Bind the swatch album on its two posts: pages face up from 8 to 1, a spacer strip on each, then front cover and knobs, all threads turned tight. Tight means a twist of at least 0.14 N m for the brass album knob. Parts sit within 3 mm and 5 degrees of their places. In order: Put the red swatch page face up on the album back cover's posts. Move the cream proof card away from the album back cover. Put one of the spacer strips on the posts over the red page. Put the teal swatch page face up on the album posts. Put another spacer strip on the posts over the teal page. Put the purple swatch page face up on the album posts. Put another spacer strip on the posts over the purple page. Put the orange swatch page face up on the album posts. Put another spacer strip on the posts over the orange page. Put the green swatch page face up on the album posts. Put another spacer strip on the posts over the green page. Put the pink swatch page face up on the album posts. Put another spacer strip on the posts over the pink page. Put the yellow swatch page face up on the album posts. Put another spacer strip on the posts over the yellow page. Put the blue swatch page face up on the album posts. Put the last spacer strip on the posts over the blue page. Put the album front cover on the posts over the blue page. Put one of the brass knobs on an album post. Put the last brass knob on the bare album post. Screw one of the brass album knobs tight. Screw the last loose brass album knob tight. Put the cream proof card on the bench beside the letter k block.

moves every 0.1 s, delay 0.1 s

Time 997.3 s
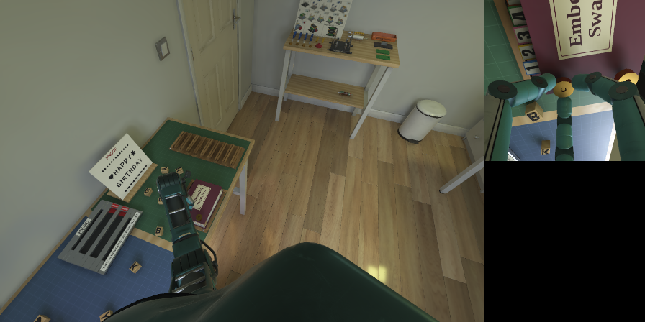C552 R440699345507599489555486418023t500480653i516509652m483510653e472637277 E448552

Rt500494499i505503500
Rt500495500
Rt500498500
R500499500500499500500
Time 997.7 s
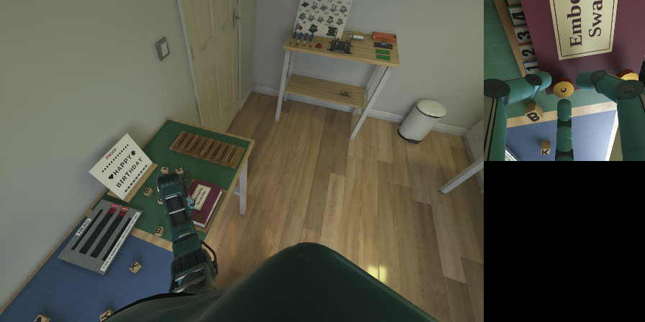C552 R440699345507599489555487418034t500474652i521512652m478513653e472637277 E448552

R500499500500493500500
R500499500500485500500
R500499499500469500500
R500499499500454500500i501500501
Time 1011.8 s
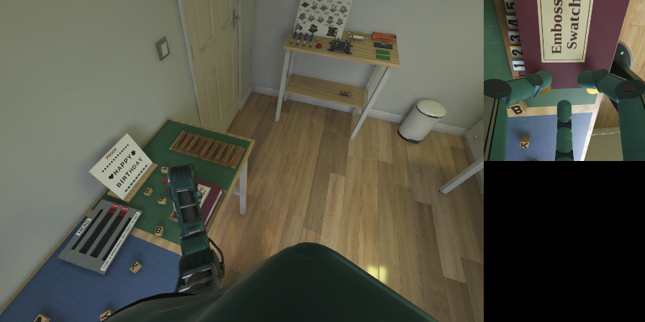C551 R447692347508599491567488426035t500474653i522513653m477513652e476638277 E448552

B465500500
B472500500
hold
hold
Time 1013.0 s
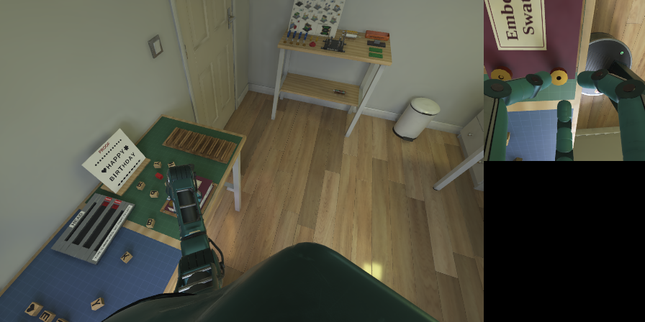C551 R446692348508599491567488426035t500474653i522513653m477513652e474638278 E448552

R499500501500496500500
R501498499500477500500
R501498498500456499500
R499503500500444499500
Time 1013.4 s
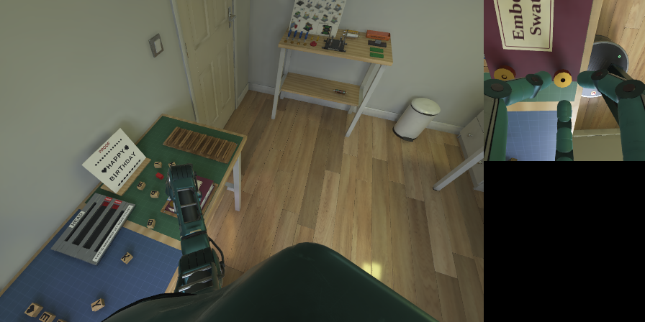C552 R447692347510599492576487436035t500474653i522513653m477513652e476637278 E448552

R497508501499442500500
R497511501499441500500
R499511501500441500500
R501510500500442501500
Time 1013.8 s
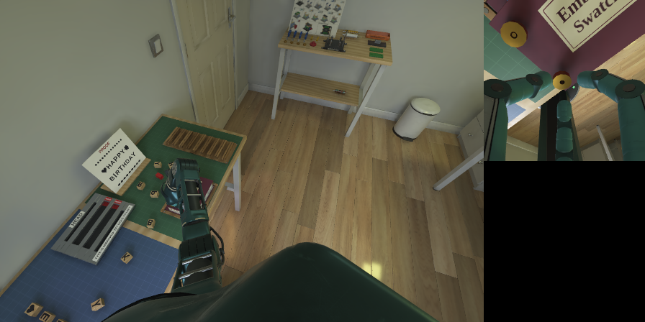C552 R446695347514599501598486511035t500474653i522513653m477513652e475633285 E448552

R501508499500442501500
R501505499500442500500
R500502500500442500500
R499500500500441500500
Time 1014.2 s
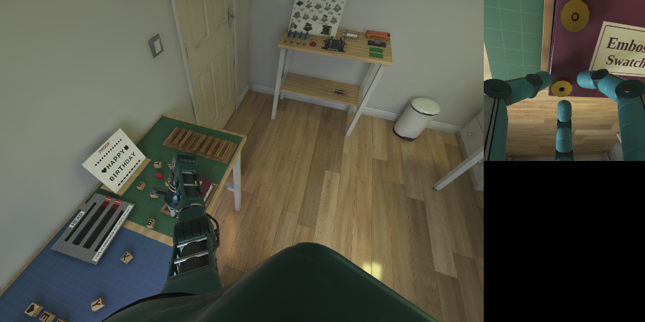C551 R446698347508599511557486581035t500474653i522513653m477513652e472626294 E448552

R500500500500442500500
R500500500500442500500
R500499500500442500500
R500499500500442500500
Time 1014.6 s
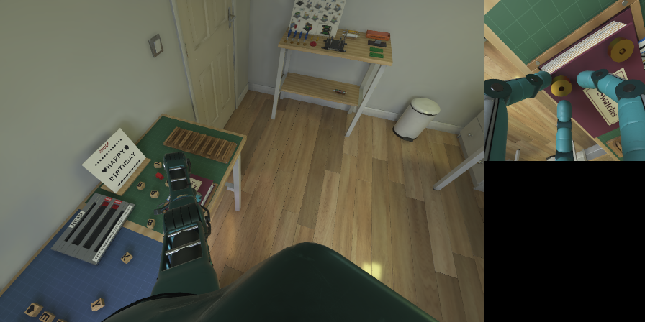C552 R447699347497599513477486596035t500474653i522513653m477513652e467620297 E448552

R500500500500445499500
R501500500500465499500
R500500499500486499500
R500500500500498500500
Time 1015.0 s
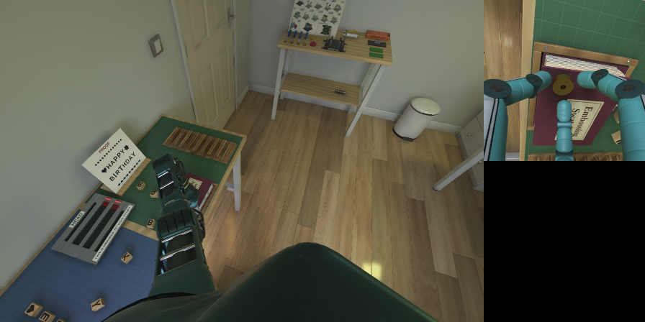C552 R447698347489599508420487558035t500474653i522513653m477513652e464622295 E448552

hold
hold
R500500501500477500500
R500500501500453500500
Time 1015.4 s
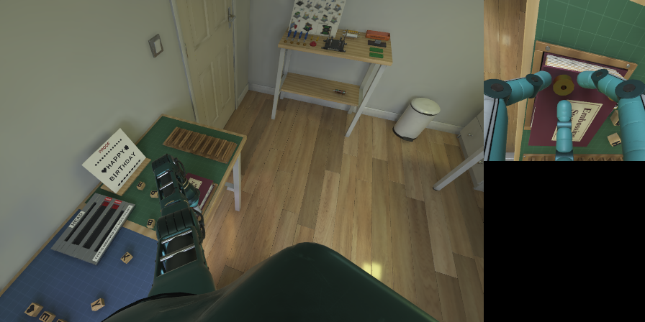C552 R447698347489599507419487557035t500474653i522513653m477513652e464622295 E448552

R500500500500442500500
R499500500500442500500
R500500500500442500500
R500500500501442500500t500502500i498499500m502499500
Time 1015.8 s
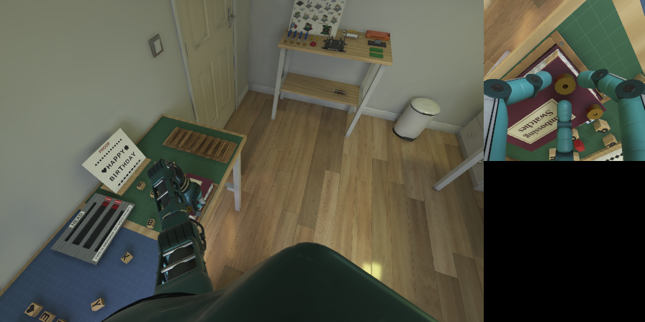C551 R446698348487599498402486487035t500474653i522513653m477513652e465628288 E448552

R500500500501442500500t500504498i496497498m504498498
R499500500500442500500t500502500i498499500m502499500
R500501500500442500500
R500501500501443500500t500501501i499499501m500500501
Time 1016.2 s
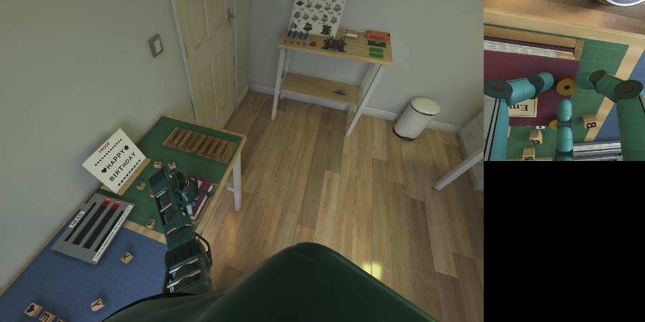C552 R446698348492599489444486418030t500477652i520511652m480512651e469635280 E448552

R500501500501449500500t500505500i496498500m503498500
R500501500501458500500t500506500i495497500m504498500
R500500501500475500500t500506500i495497500m504498500
R500500500500490500500t500505500i500500499m504498501
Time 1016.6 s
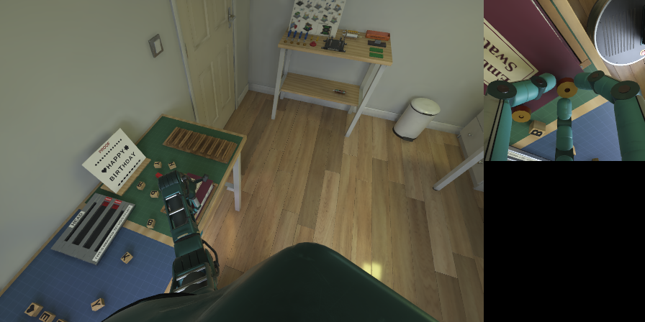C551 R446699348502599487513487402025t500481653i518511653m481511652e473638277 E448552

Rt500505500i501500499m504498500
R500500500500504500500t500501499i497498498m501499499
R501500499499525500500t500505497i490494496m507496496
R502501499499546500500t500508495i485491494m511494494
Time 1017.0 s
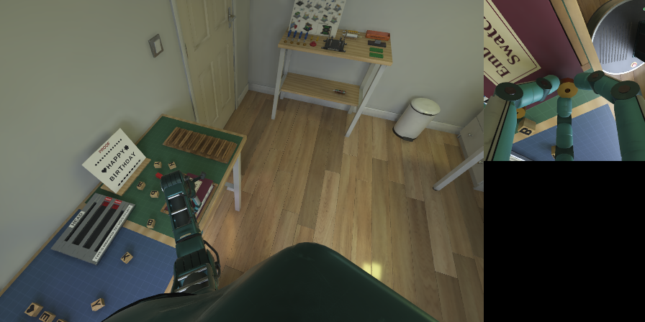C552 R446699348503599487520487403021t500485653i519511653m483510653e473638277 E448552

R501500499500558500500t500510495m512494494
R500500499500560499500t500511495i486492493m513493493
R499500499500561499500t500512495i484491492m514492493
R499500499500561499500t500513494i482490491m515491492
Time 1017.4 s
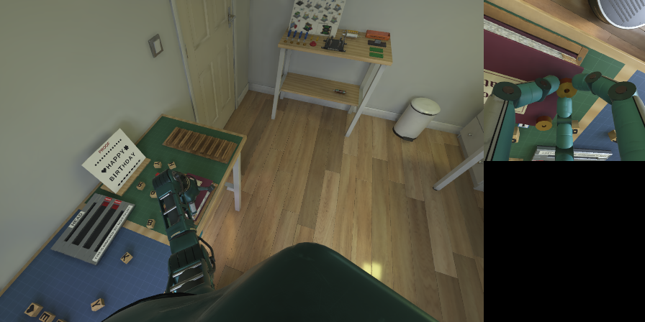C552 R447699347493599488449486415019t500485652i517510653m484509652e470635279 E448552

R499500499500561500500
R498499500500561500500
R498499500500560500500
R497500501500561500500
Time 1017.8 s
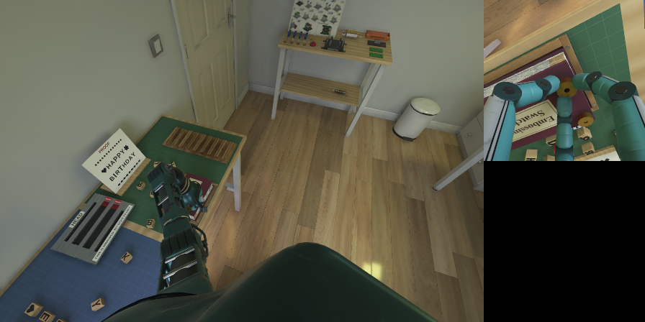C551 R447699347487599498402486485018t500485652i517510653m485509652e465629287 E448552

R496500501500561500500
R496499502500560500500
R496499503500561501500
R496499503500561501500
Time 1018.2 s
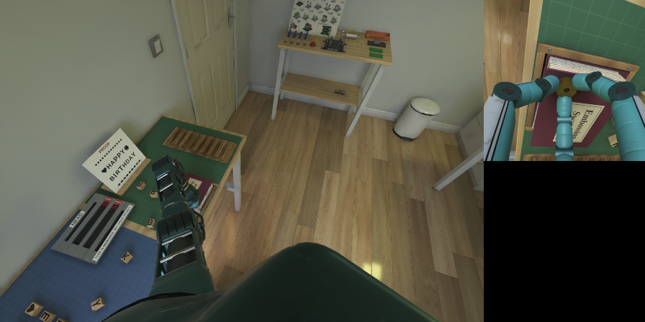C551 R447699347491599509425487565018t500485652i517510653m485508652e464622295 E448552

R496500502500561501500
R496499503500561501500
R497499504500561501500
R497500504501561501500i483489490
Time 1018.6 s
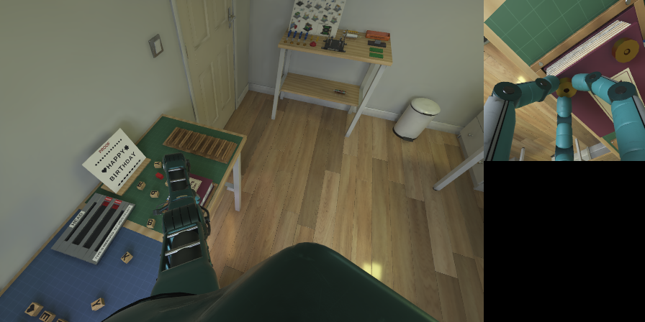C551 R447699347502599513501487599018t500485652i516509653m485509652e468621297 E448552

R498500505501561501500i483489490
R499499505501561502500i484489490
R500499504501561501500i484489491
R500500504501561501500i484489491
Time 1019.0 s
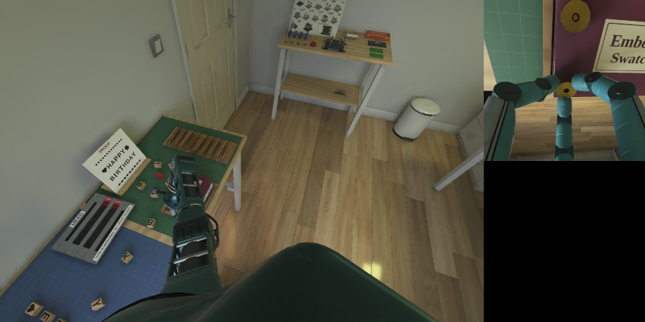C551 R446699347511599507577487563018t500484652i516509653m485509652e473628292 E448552

R501500504501562500500i484489491
R502499503501561500500i484489491
R502499503502561500500i484489491
R501499502502560500500i484489491m515491491
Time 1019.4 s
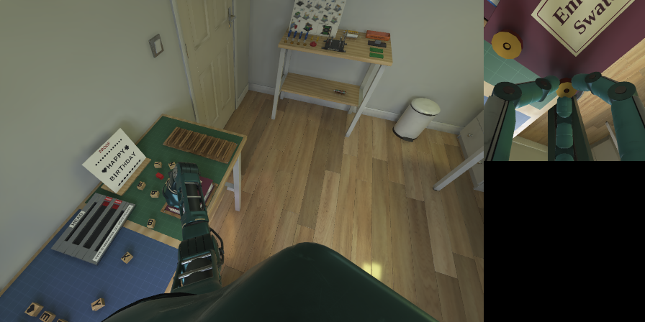C551 R446699347514599496597486482018t500485652i516509653m484509652e476634283 E448552

R501499502502553500500i484489491
R500500501501543500500t500510495i488491493m512493493
R500499501501527500500t500503498i496497498m504498498
Rt500499500i501500500m499500500
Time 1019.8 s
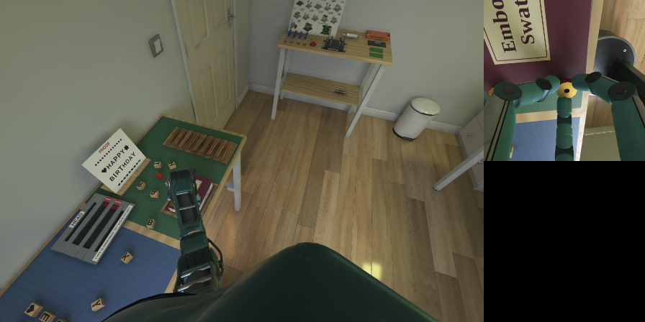C552 R447699347508599489558486420018t500485652i516509653m484509652e475637278 E448552

R500499500500502500500t500498500m499501500
Rt500498500i501501500m499501500
Rt500498500i501501500m498501500
Rt500493500i504502499m495503500
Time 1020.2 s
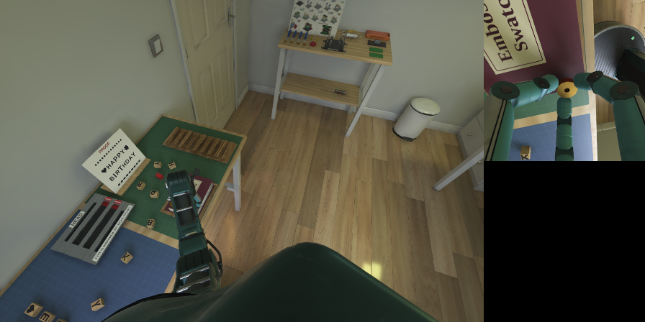C552 R446699348507599489550487414023t500483652i518511653m482510653e475638277 E448552

Rt500492500i505503499m495503500
Ri504502500m497502500
Ri502501500
R500500500500499500500
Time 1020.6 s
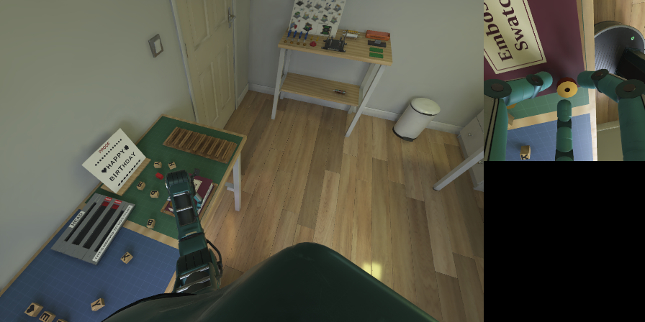C552 R446699348507599489550487414035t500475652i523513653m478513653e475638277 E448552

R500500500500493500500
R500500499500483500500
R501500499500466500500
R501500499500451500500
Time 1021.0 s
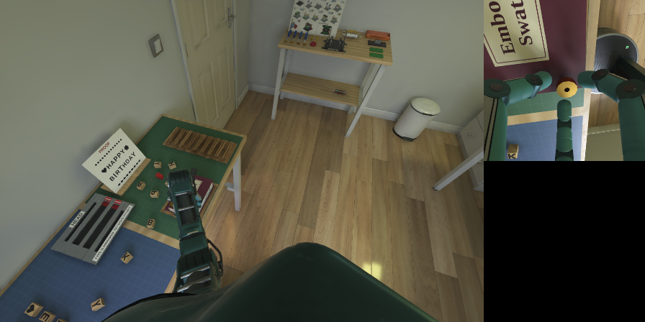C552 R446699347509599490564487424035t500474652i523513652m478513653e475638277 E448552

R501499499500443500500
R501500499500441500500
R501500500500440500500
R501500500499440501500
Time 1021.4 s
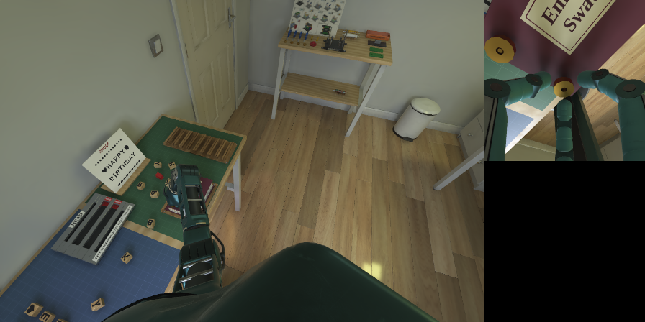C552 R447699347514599500599486494035t500474652i523513652m478513653e476635282 E448552

R501500500499441501500
R501500500500441500500
R500500500500441500500
R500499499500441500500
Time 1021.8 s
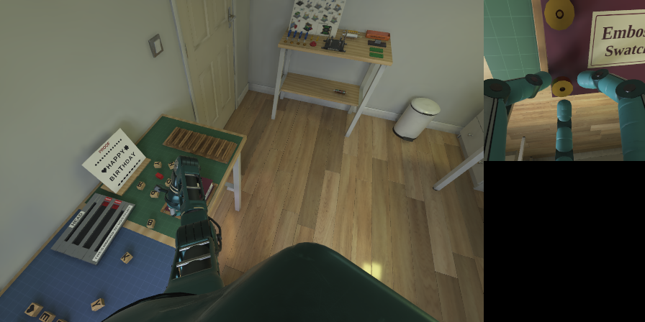C552 R447699347509599510569486571035t500474652i523513652m478513653e474628291 E448552

R500499499500441500500
R500500500500441500500
R500500501500441500500
R500500500500441499500
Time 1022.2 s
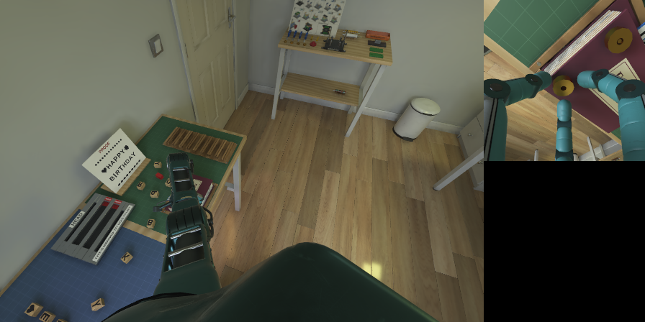C552 R448699347499599514492486599035t500474652i523513652m478513653e469622297 E448552

R500500499500441499500
R500499500500445500500
R501499500499465500500
R501500499500486499500
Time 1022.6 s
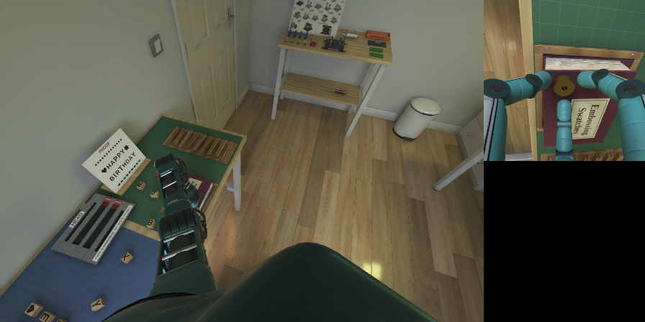C552 R448699347489599508423486563035t500474652i523513652m478513653e465622295 E448552

R500500500
hold
R499500501500497500500
R499500500500477500500
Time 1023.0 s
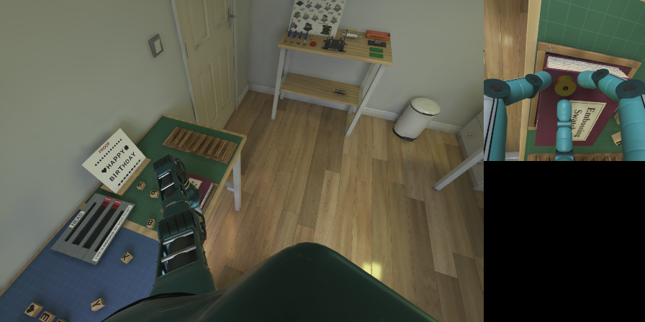C552 R448699347490599508420487559035t500474652i523513652m478513653e465623294 E448552

R500500501500455500500
R501500500500443500500
R500500500500441500500
R500500500500441500500
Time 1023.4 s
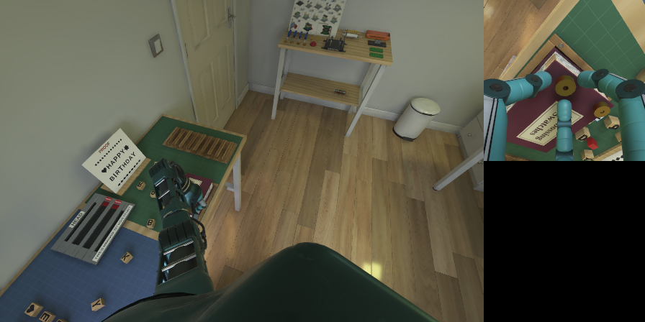C552 R448699347487599500401487499035t500474652i523513652m478513653e465627290 E448552

R500500501500441500500t500502500i498499500m502499500
R500500500500441500500t500503499i495497498m505497498
R500500500500442500500t500502500i498499500m501499500
R500501500501441500500t500504499i495497498m505497498
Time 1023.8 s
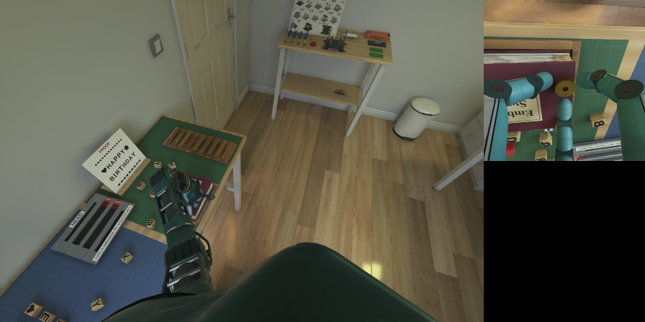C552 R447699347491599489435486425030t500476652i520512652m480511652e469634281 E448552

R499501500501442500500t500501501i500500501m501500501
R499501500501448500500t500504501i497498501m503498501
R500500501500457500500t500503501m502499501
R501500500500475500500t500505500i496498500m504498500
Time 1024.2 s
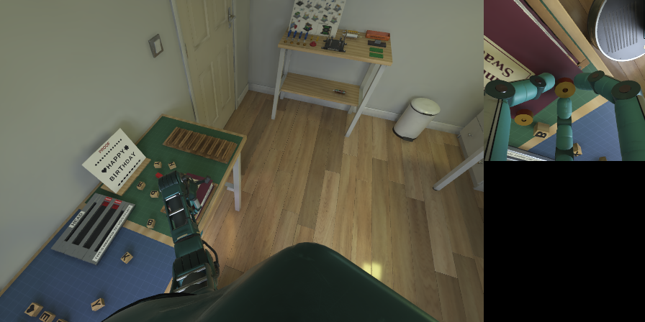C551 R447699347501599487507487401025t500479653i518511652m482510653e473638277 E448552

R501500500t500506500i498499500m500500499
R501500500500499500500t500506500i499500500
R501500500500504500500t500503499i496497498m505497498
R501501499500524500500t500506496i489494495m513493495
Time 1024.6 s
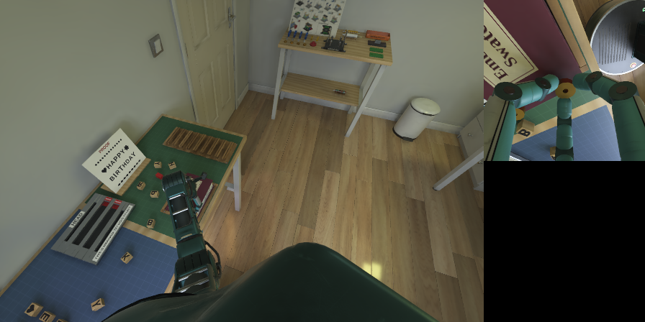C552 R447699348503599488521487403022t500484654i517510653m481511653e474638276 E448552

R502501498499546500500t500510494i484491491m518490491
R501500499500558500500i485492492m516491492
R501500499500560500500t500512494i485492492m517490491
R500500499500560500500i484492492m518490491
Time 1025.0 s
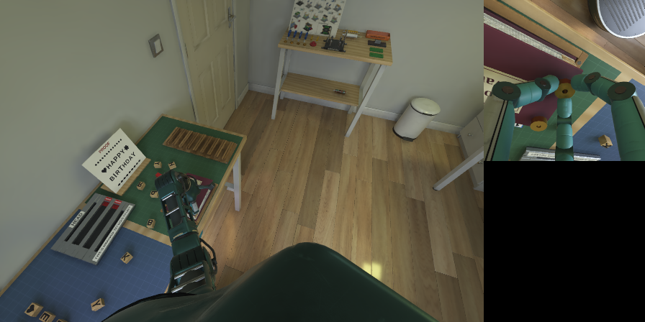C552 R448699347494599488458487410019t500484652i515509652m483510652e472637278 E448552

R500499500500561500500i484492491m518490490
R499499500500561499500i484492491
R499500500500560499500
R499500500500560500500
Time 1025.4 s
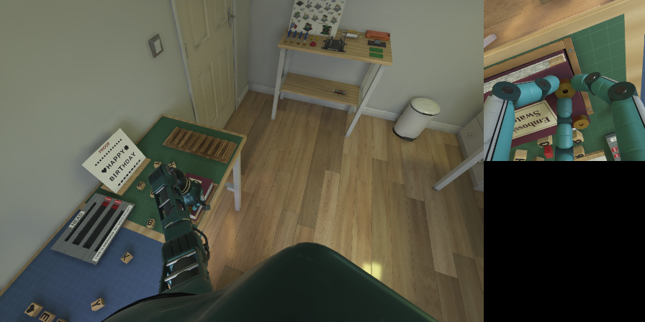C551 R448699347488599497404487474018t500484652i515509652m484509652e467631284 E448552

R499499501500561501500
R499499501500561501500
R499499502500560500500
R499499502500561501500
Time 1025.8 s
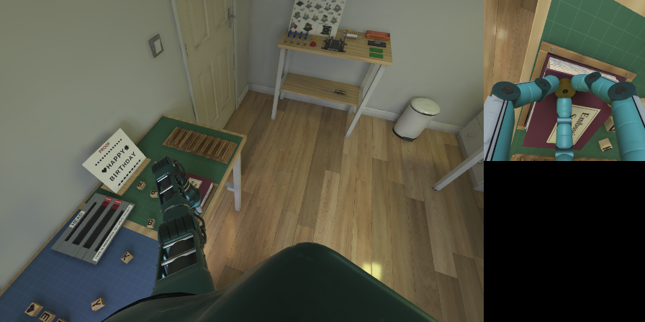C551 R448699347490599508418487556018t500484652i516509652m484509652e465624293 E448552

R499499502500561501500i483492491
R499499503500561501500i483492491
R500499503500561501500i483492491
R500499503501561501500i483492491
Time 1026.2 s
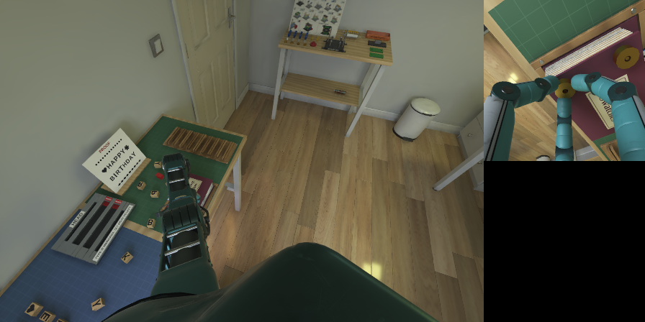C551 R447699347500599513490487599018t500484652i516509652m484509652e467621297 E448552

R500499503501561501500i483492491m517491491
R500499503501562501500i483492491
R501499503501562502500i483492491
R501499503501561501500i483492491
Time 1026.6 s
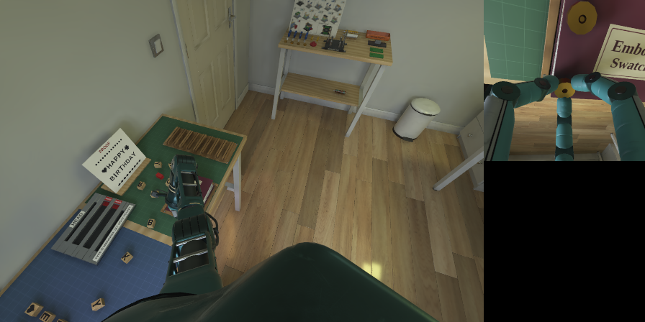C552 R447699347511599509569486571019t500484652i516509652m484509652e472626293 E448552

R502499503501561501500i483492491m517491491
R502499502502562501500i483492491m517491491
R502499502502562501500i484492491
R502499502502561500500t500513494i484492491
